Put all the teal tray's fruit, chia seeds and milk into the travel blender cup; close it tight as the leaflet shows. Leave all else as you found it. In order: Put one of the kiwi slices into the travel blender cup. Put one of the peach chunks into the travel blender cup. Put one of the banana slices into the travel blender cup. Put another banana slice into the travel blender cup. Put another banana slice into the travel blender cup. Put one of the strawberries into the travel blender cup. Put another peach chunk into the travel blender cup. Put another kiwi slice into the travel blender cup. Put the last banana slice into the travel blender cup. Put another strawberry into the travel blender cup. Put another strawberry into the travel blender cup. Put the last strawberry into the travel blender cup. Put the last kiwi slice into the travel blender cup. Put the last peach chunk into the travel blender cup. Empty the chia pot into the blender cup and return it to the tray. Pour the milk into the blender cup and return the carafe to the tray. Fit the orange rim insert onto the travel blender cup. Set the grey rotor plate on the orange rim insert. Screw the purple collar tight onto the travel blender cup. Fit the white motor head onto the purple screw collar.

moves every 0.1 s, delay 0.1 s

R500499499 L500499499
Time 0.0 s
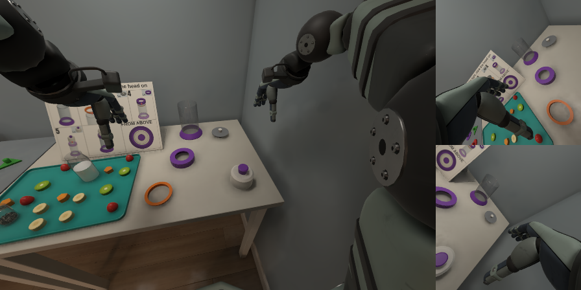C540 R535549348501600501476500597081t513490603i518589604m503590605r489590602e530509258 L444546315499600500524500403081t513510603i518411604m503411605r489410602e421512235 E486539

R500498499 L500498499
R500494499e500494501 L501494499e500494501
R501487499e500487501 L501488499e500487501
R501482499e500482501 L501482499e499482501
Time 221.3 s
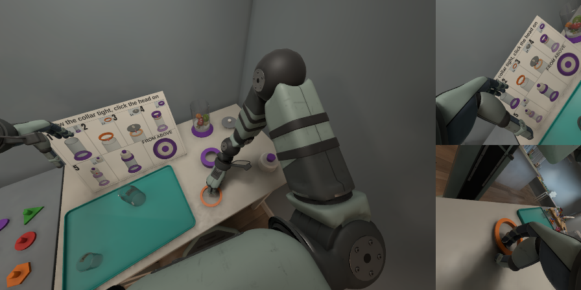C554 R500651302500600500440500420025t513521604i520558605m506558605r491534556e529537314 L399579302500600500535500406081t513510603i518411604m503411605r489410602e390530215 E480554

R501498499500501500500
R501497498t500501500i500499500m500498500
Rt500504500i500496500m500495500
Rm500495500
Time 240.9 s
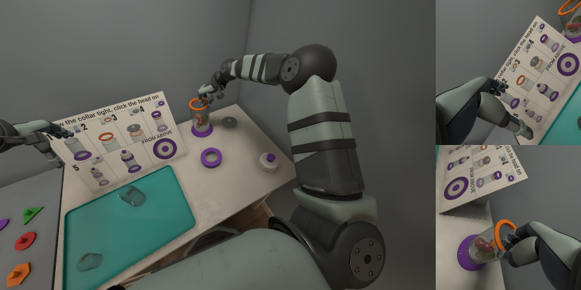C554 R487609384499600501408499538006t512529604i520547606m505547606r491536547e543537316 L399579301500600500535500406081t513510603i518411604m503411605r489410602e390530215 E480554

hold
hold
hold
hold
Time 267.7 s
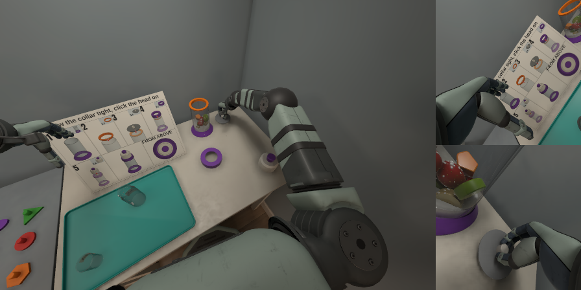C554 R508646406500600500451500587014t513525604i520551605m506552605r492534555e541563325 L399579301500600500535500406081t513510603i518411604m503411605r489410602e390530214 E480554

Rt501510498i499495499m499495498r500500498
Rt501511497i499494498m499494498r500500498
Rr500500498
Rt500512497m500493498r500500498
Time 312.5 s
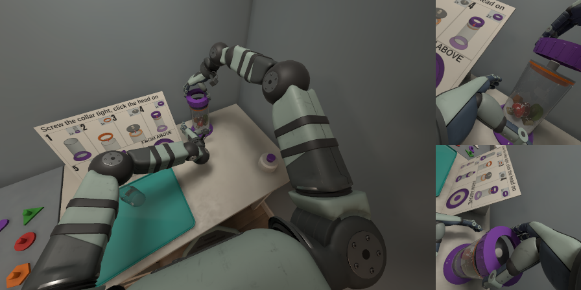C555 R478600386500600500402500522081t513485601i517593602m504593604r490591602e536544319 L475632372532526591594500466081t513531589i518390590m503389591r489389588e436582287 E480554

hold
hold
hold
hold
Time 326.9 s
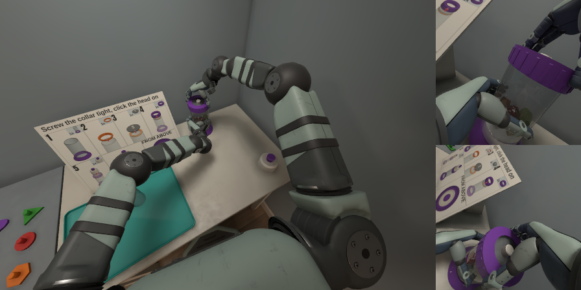C554 R477608386494600494408496538081t512485601i517594602m504592605r490590602e538546320 L476632385532525591594500467081t513510603i517412604m503413606r489414602e446584289 E480554

R500502498500514499500 Lt500481503i501511502m500508500
R500502499500521499500t499512503
R500502499499529499500
R500502499499538499500
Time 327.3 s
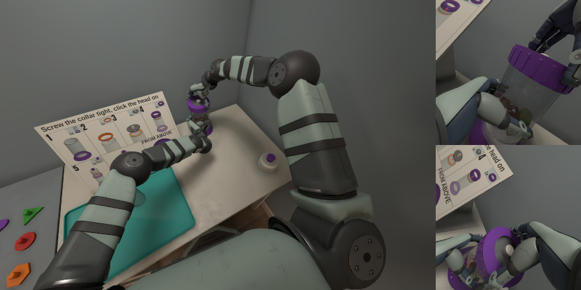C554 R477608386492600496421496561081t511484600i517594602m504592605r490590602e537539316 L476632385532525591594500467081t513510603i518413604m503413605r490414602e446584288 E480554

R501503499500545499500
R501503499500549499500t500512503i498492503m500492501e470493486
R502503499499550498500
R502503499499550498500
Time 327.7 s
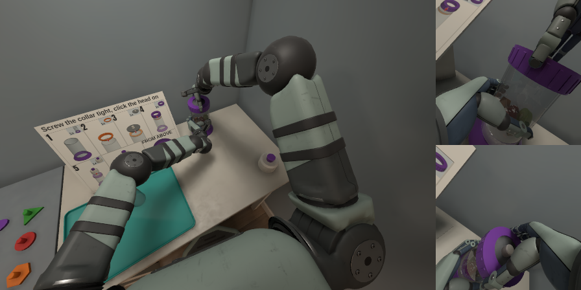C554 R477608387491600502476496597081t512484601i518594602m504592605r490590602e529532310 L476632385532525591594500467081t512510603i518413604m503414605r490414602e446584289 E480554

R503503499500550498500 L499499499500500500500
R503503499500544499500
R503503499500535499500
R502503498500522500500
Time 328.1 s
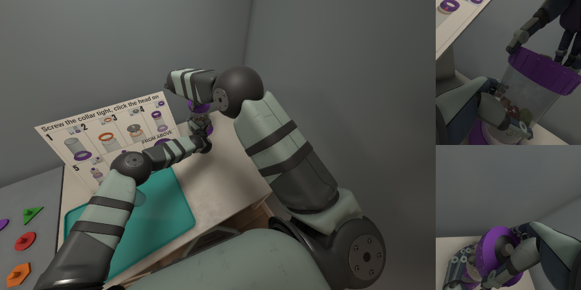C554 R478608388495600507541496591081t514484601i518594602m504592605r490590602e510541306 L477632385532525591594500467081t512510603i518413604m503414605r490414602e447584289 E480554

R501503497
R502503497499502500500
hold
Rt496511502i498491503 Lt502481504i499509503
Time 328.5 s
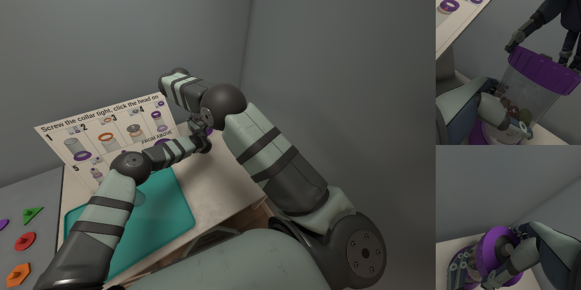C554 R478608388495600507553496585081t514484601i518594602m504592605r490590602e503548304 L476632385532525591594500467081t512511603i518413604m503414605r490414602e446584289 E480554

hold
hold
hold
Rt495511502r502495501
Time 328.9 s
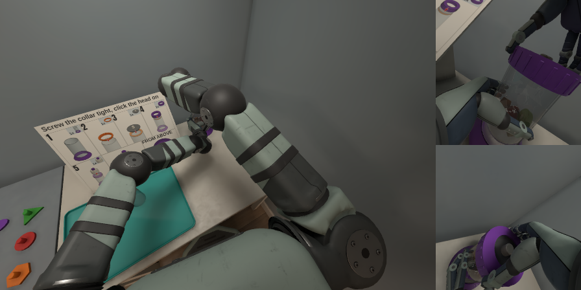C554 R478608388496600508553496585081t514485601i518595602m504592605r490590602e503548305 L476632385532525591594500467081t512511603i517412605m503414605r490415602e446584289 E480554

hold
hold
hold
hold
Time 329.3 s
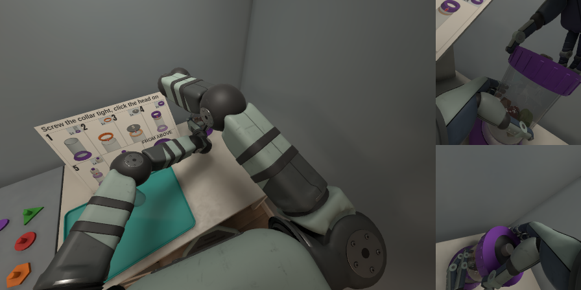C554 R478608388496600508553496585081t514485601i518595602m504592605r490590602e503548305 L476632385532525591594500467081t512512603i517412605m503415605r490415602e446584289 E480554

hold
hold
Rt494511502m501491501
hold
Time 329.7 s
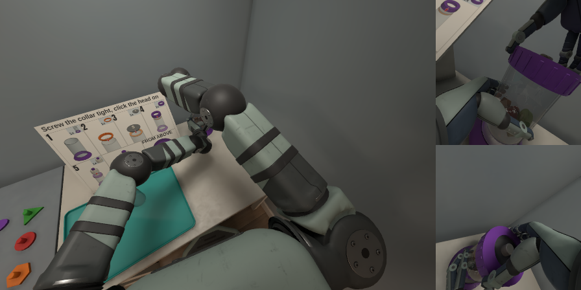C554 R478608388496600508553496585081t514485601i518595602m504592605r490590602e503548305 L476632385532525591594500467081t512511603i517412605m503415605r490415602e446584289 E480554

hold
hold
hold
R501502498495499497500t496507501i499494502m500494501r501496501
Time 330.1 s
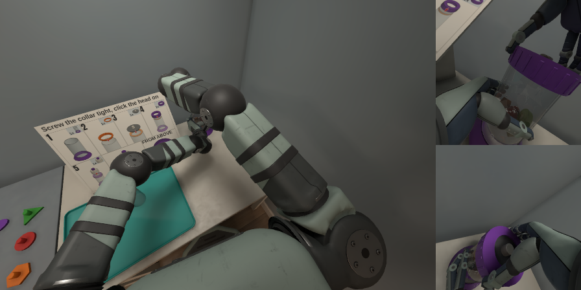C554 R478608388496600508553496585081t514485601i518595602m504592605r490590602e503549304 L476632385532525591594500467081t512511603i517412605m503415605r490415602e446584289 E480554

R499500498492497495500t499502500i500499500m500499500r500499500
R499500497494494497500t500499500i500501500m500501500r500501500
R500500496497490499500t500499500i500501500
R501500496498482500500t500499500i500501500m500501500r501501499 L500499499
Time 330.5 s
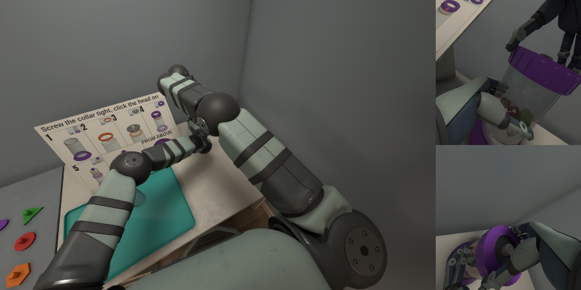C554 R477608387501600501547499588081t514483600i518596601m504594604r489591602e501553304 L476632385532525591594500467081t513512603i517412605m503415605r490415602e446584288 E480554

R500500497499473501500t499499499m500501499r501501499
R499500497499461501500t498497498i500503498m500503497r501504497
R499500495499450501500t498493495i500507494m500508493r500510494
R499500494499447501500t498492495i501507493r499510494
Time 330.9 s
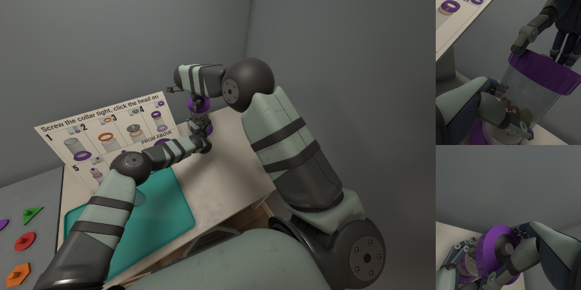C554 R477608387501600500500500600081t514481599i517599600m504596602r490594600e514538307 L476632385532525591594500467081t513511603i517412605m503415605r490415602e446584289 E480554

R500499495500447501500t497496497i501506492m500505496r499507496
R501499498500447501500t500500499i501501496m500501499
R502499499500448501500t500502501i500499501
R502500499500454501500t501502501i500498503
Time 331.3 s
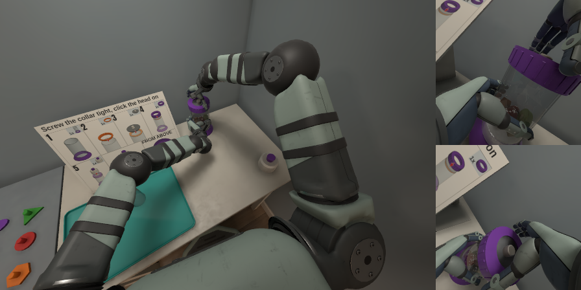C554 R477608386500600500427500569081t512476595i518604593m504602597r490602595e532534312 L476632385532525591594500467081t513511603i517412605m503415605r490415602e446584289 E480554

R502500498500462500500i500503499m500499501r500498501
R502500498500474500500t500505503i500499500m500495503r500494504
R501499498500486500500t500508505i500496503m500492506r500491506
Rt500511506i500491506m500489506r500489506
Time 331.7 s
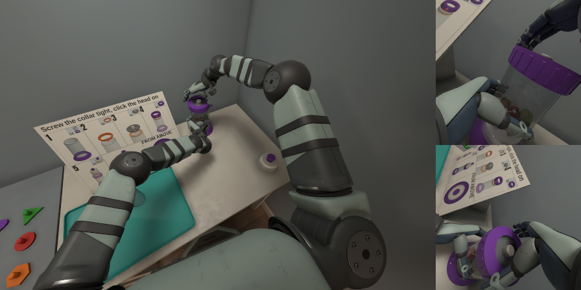C555 R478608386500600500403500525081t512479597i518604595m504600599r490599597e537545319 L476632385532525591594500467081t513511603i517412605m503415605r490415602e446584288 E480554

Ri500490507m500490505r500494503
Rt500499500i500489507m500499500r500494502
Rt500497498i500495503m500498500r500499500
Rt500504501i500499500m500496501
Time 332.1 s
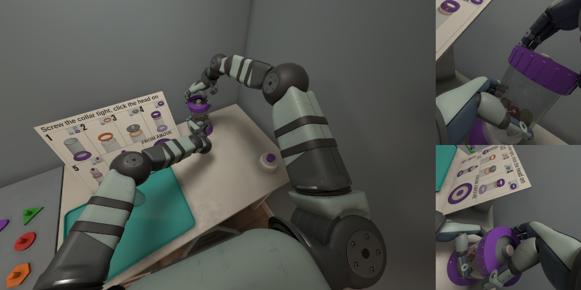C555 R478608385500600500403500523081t512482600i518594602m504594603r489591601e537546320 L476632385532525591594500467081t513511603i517412605m503415605r490415602e446584288 E480554

Rt501512503i500497500m500495501
Rt501514504i500494501m500494501r500498501
Rt500512503i500489503m500489503
R499500499500501500500t499513503m500488503r500496501
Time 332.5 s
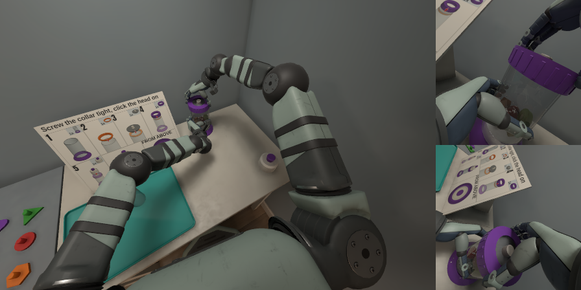C555 R478608385500600500403500523081t513486601i518593601m504594603r489592601e537546320 L476632385532525591594500467081t513511603i517412605m503414605r490415602e446584288 E480554

R500500499500504500500i499489504
R500500499500507500500t498513503r500496501
R500501499500511499500r500497501
R500501499500516499500
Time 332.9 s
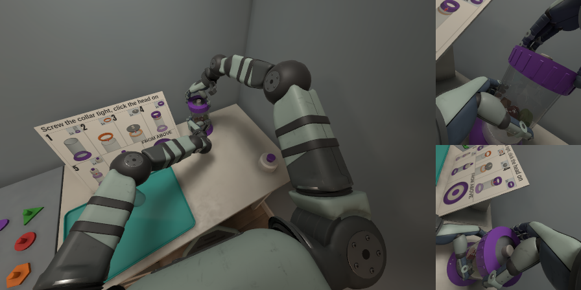C554 R478608386500600500405500530081t513485601i518592602m504593604r489591601e537545319 L476632385532525591594500467081t513511603i517412605m503415605r490415602e446584289 E480554

R500501499500524499500
R499501499500533500500
R499502499500543499500
R499502500499550499500e475489486
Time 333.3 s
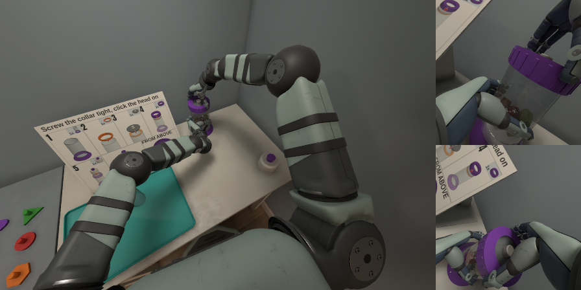C554 R477608386500600500425500566081t513486601i518593602m504593604r489591601e535536314 L476632385532525591594500467081t513511603i517412605m503415605r490415602e446584289 E480554

R500502500499552499500
R501502500500552499500 Lt501480504i501509502r499503500
R502502500500552498500
R502502500500550498500t497512503r501496501
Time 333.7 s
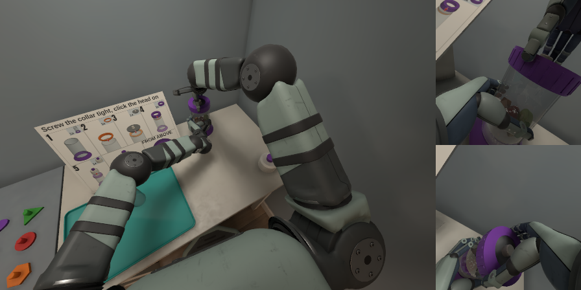C554 R477608387500600500493500600081t513486601i518593602m504594604r490591601e522534308 L476632385532525591594500467081t513511603i518413605m503415605r489415602e446584289 E480554

R502503500500543499500
R502502499500533500500
R501502497500517500500
R500502496m500491502r500494502 Li499507502r500504501
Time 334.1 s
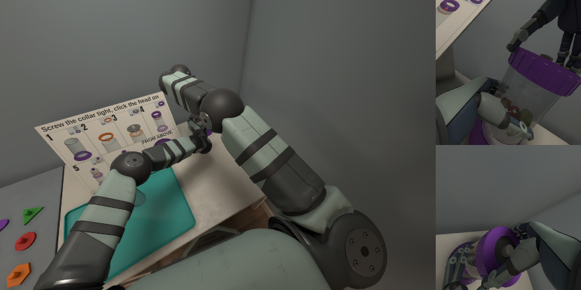C554 R478608388500600500547499588081t513484601i518592602m504593604r490591601e503551305 L477632385532525591594500467081t513511603i518414605m503415605r489415602e447584289 E480554

R501502496499501500500r500497501
hold
hold
hold
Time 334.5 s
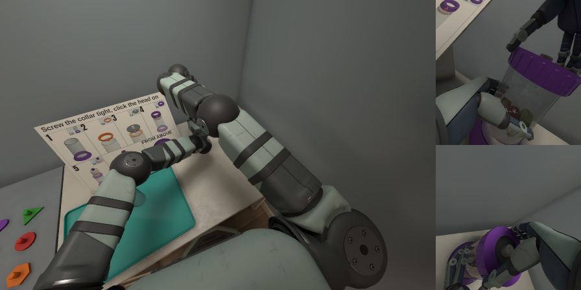C554 R477608388500600500549500587081t513485601i518592602m504593605r490591602e501554305 L476632385532525591594500467081t512511603i517413605m503415605r489415602e446584288 E480554

hold
R500502497499499500500t498510502i499492502m500492501
R500502497499497500500t499504501i500497501m500497501r500499500
R500502497500494500500t500499500i500501500m500501500r500501500
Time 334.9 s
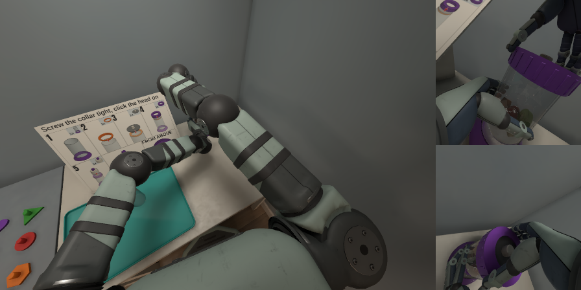C554 R477608388501600500548500588081t513485601i518592602m504593604r490591602e501554305 L476632385532525591594500467081t512511603i517413605m503415605r489415602e446584289 E480554

R500502498500491500500
R500502498499483500500t499499499i500500499m500501499r500501499
R500501497499473500500t499500499i500500499r500501499
R500500496500461501500t498499498i500502498m500503498r500503498
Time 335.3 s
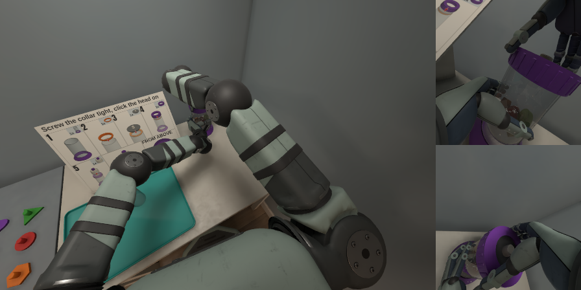C554 R477609388501600499529500596081t515482600i518594601m504595604r490592601e506547306 L477632385532525591594500467081t512511603i517413605m503415605r489415602e447584289 E480554

R500499495500452502500t497495496i500507496m500507495r500508495
R500498495500448502500t502492494i500508495m500507494r500509494
R499498496500447501500t499496497i500505497
R499498497500447501500t500499499i500501499 Lm500507501r501503500
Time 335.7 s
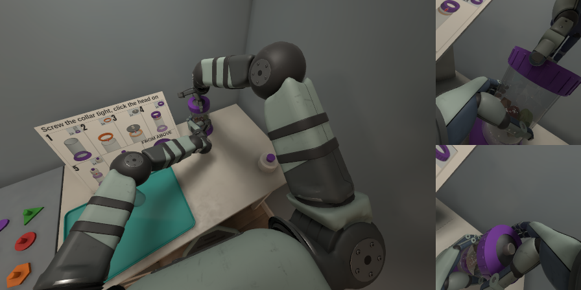C554 R477609386501600500459500591081t514476596i518601597m504601599r490600596e525534310 L476632385532526591594500467081t512511603i517413605m503415605r489415602e446584289 E480554

R500499497500448501500t498502501
R502499497500454501500
R502499498500463500500i499499501m500498501r500499501
R501499498500475500500t500504503i499496503m500495504r500496503
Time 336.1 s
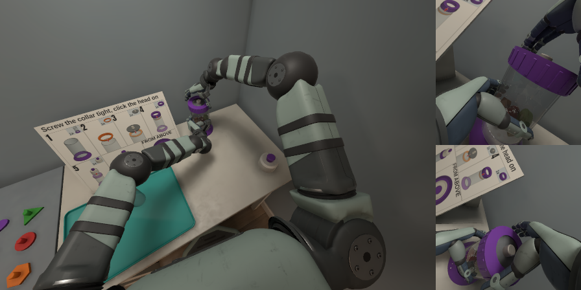C555 R478609386500600500409500541081t512477596i518601597m504602597r490602594e536540317 L476632385532526591594500467081t513511603i517413605m503414606r489415602e446584288 E480554

R500499498500485500500t500507504i500492505m500491505r500492505 Lr501504501
Rt500510506i500490506m500489506r500490506
Rt500510506i500490506m500493504r500490505
Rt500502502i500499500m499500500r500496503
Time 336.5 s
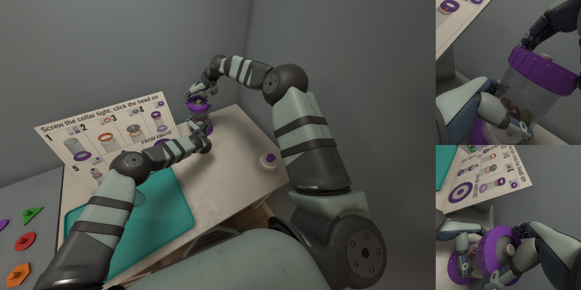C555 R478609386501600500403501523081t512483600i518595601m504594603r490594600e537547320 L476632385532526591594500467081t513511603i517413605m503414606r490415602e446584288 E480554

Rt501501499i500497500m500500499r500498501
Rt501508502i499493502m500498500
R501501498500501500500t501513503i499490502m500496500r500498501
hold
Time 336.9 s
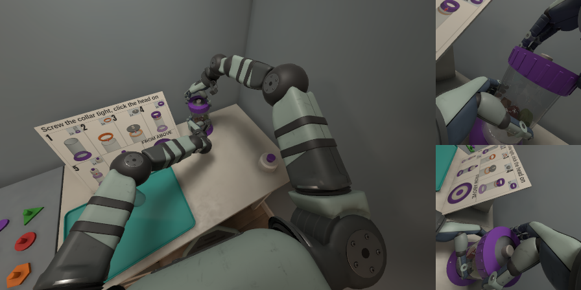C555 R478609386500600500403500523081t512484600i518594602m503593603r490591602e537547320 L476632385532526591594500467081t513511603i517413605m503414606r490415602e446584288 E480554

Rt501516504i499486504m500492502
Rm500490504r500496501
Rm500490503r500495501
R500501498500501500500t500514503
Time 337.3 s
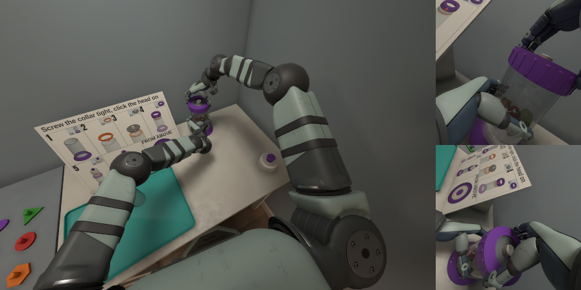C554 R478609386500600500403500523081t513486601i518593602m503593604r489591602e537546320 L476632385532526591594500467081t513511603i517413605m503414606r490415602e446584288 E480554

R500501499500504500500
R500501499499507499500
R500501498500511499500t499514503r501498501
R500501499500516500500
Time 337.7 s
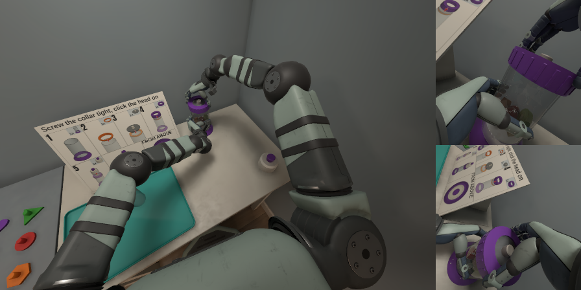C554 R478609386500600500405500530081t513486601i518593602m503593604r489591602e537545319 L476632385532526591594500467081t513511603i517413605m503414606r490415602e446584288 E480554

R499501499500524500500
R499502499500532499500r501496501
R499502499500542499500
R499502500499549499500e476490487
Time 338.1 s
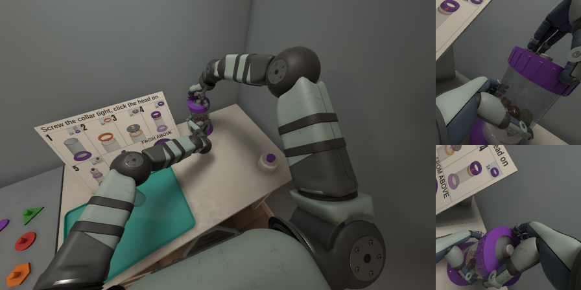C554 R477609386500600500424500565081t513486601i518593602m503593604r490591602e535537315 L476632385532526591594500467081t513511603i517413605m503414606r490415602e446584289 E480554

R499502500499552499500
R500502500500552499500
R501503501500553498500
R501503501500550498500t497514503
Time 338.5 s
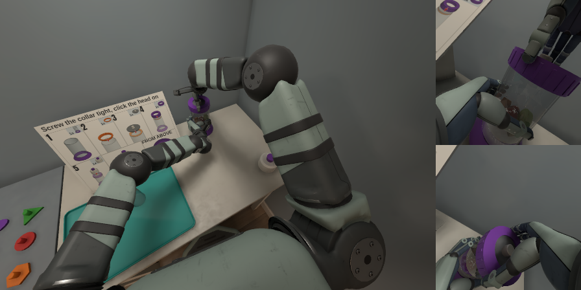C554 R477608387500600500491500600081t514486601i518593602m504593604r490591602e523534309 L476632385532526591594500467081t513511603i517413605m503414606r490415602e446584289 E480554

R502503500500542499500
R502503500500533500500
R501502499500520500500e475541496 Lt502480504r499504501
R500502497500508500500
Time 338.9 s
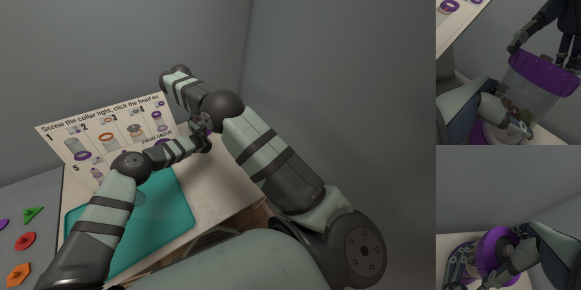C554 R477608388500600500546500589081t512485601i518592603m504592604r490590602e503552306 L477632385532525591594500467081t512511603i517413605m503414606r490415602e447584289 E480554

hold
hold
hold
hold
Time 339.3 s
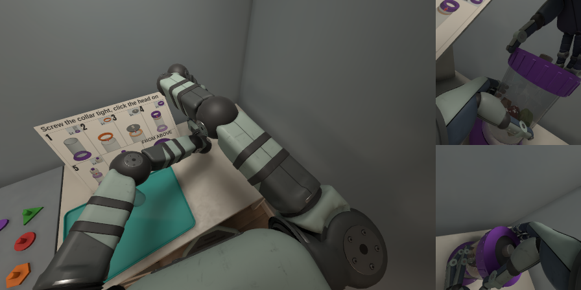C554 R477608388500600500549500587081t512485601i518592603m504592604r490590602e501555305 L476632385532525591594500467081t513511603i517413605m503414606r489415603e446584289 E480554

R501499498500500500500
hold
hold
hold
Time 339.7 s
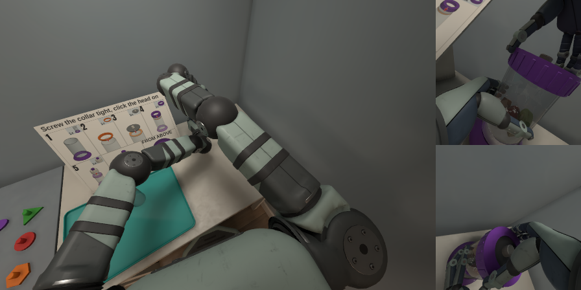C554 R477608388501600500549500587081t512485601i518592603m503592604r490590602e501556305 L476632385532525591594500467081t513511603i517413605m503414606r489415603e446584289 E480554

R501501497500499500500t500510503i499493503m500495502r500498501
R500502497500497500500t500502501i500498501m500499501r500499500
R501503497499495500500t500499500i500499500m500500499r500501500
R501503497499491500500t499499499i500499500m500500499
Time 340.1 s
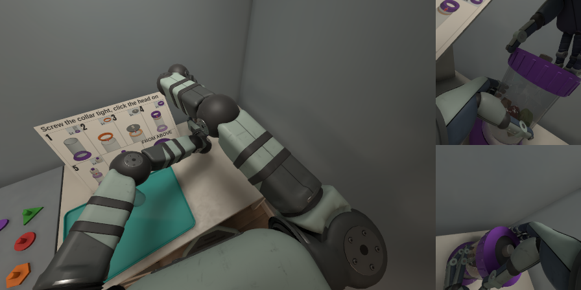C554 R477608388501600500547499588081t513484601i518594602m503593604r489591602e501554305 L476632385532525591594500467081t513511603i517413605m503414606r489415603e446584289 E480554

R500503497499482500500i500499500m500501499r501502499 Lr501503501
R500502496499473500500t498500499i500500499m500502499
R500502495499461501500t498497498i501505497m500504498r500504497
R500502494499451501500t498494496i501509493m500508495r500509494
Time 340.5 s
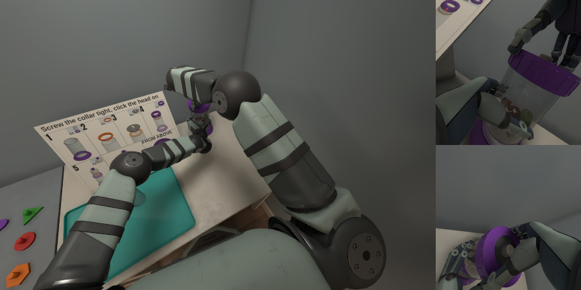C554 R477608388501600500517500599081t513482599i517595602m503594603r490592601e509543307 L476632385532525591594500467081t513511603i517413605m503414606r490415603e446584289 E480554

R500501494499447501500t498493495i501510491r500509494
R499499495499447501500t497497497i501508491r500507496
R500498497500448501500t501500499i500501498
R502499497500449501500t502502501i499498502
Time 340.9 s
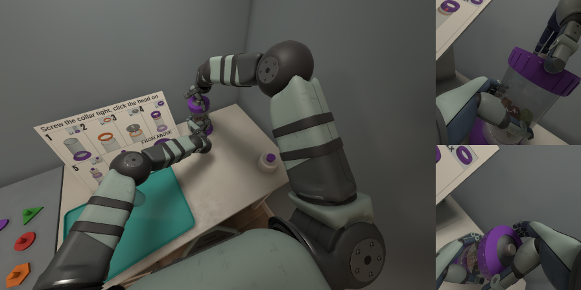C554 R477609386501600500442501581081t510476595i518605593m503602598r490602595e529534311 L476632385532526591594500467081t513511603i517413605m503414606r490415603e446584289 E480554

R502498498500454501500t502501501i499496504
R502498498500463501500t501501501i499502499m500498501r500497502
R502499498500475500500t500505504i500500501m500494504r500493504
R501499498500485500500t500508505i500496503m500491506r500490506
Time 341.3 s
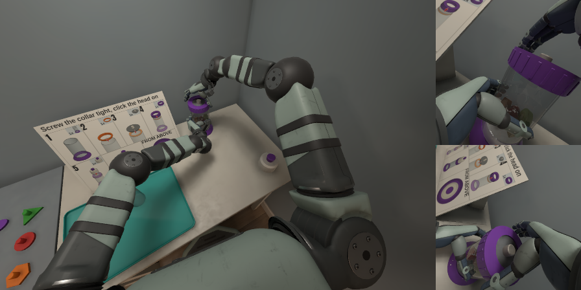C555 R478609386500600500405500531081t513477596i517603595m503601599r490601596e537543318 L476632385532526591594500467081t513511603i517413605m503414606r490415603e446584288 E480554

Rt500510506i500491506m500489506r500489505
R500499498500500500500t500509505i500489507m500494503r500495503
R500500498t500497498i500489507m500499500r500495502
Rt500506502i500499500m500496500r499500500
